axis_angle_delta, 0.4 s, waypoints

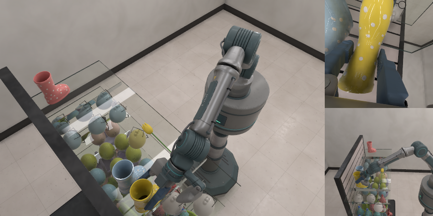R 811 199 256, 70 -2 -71, 3 100 0, 61. Camera 935 396 1068, -41 -44 -80, -73 68 0

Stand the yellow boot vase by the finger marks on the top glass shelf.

position: -1.5 0.0 3.0; rotation: -0.81 0.49 0.32 0.1; gripper: 5.2
